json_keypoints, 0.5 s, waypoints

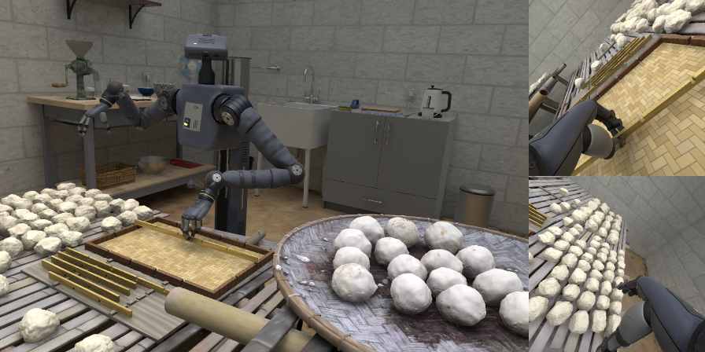R 382 -364 321, 0 0 -100, 100 0 0, 96, tips 15 -12 123, 21 106 124, 4 106 125, -13 107 122, -28 104 102. L 350 322 45, 8 6 -99, -97 -21 -9, 1, tips 16 -38 124, 24 -55 125, 7 -54 125, -10 -43 56, -21 -40 54. Base. Camera 1132 1427 623, -70 -67 -25, -71 71 6
{"right": {"points": [382.1, -363.6, 441.1, 324.0, -363.7, 321.2, 440.0, -363.6, 321.1], "thumb": [14.9, -12.1, 123.1], "index": [21.1, 105.7, 124.2], "middle": [3.9, 106.3, 125.3], "ring": [-12.5, 106.7, 121.6], "little": [-28.2, 104.4, 102.2]}, "left": {"points": [340.3, 314.1, 164.7, 339.4, 319.4, 44.3, 360.2, 324.0, 46.2], "thumb": [15.6, -38.2, 124.1], "index": [23.9, -54.8, 124.8], "middle": [6.6, -54.2, 125.1], "ring": [-9.9, -43.1, 56.0], "little": [-21.0, -40.4, 53.8]}, "base": [0.0, 0.0, 0.000]}

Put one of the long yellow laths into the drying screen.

{"right": {"points": [382.1, -363.7, 441.0, 324.1, -363.8, 321.1, 440.1, -363.7, 321.0], "thumb": [14.9, -12.0, 123.1]}, "left": {"points": [340.2, 314.4, 153.5, 340.0, 319.7, 33.2, 359.4, 324.0, 35.1], "thumb": [16.9, -51.5, 119.5], "index": [22.5, -48.8, 122.6], "middle": [6.1, -47.9, 122.1], "ring": [-10.0, -43.2, 55.6], "little": [-20.4, -40.4, 54.2]}, "base": [0.1, 0.0, 0.000]}
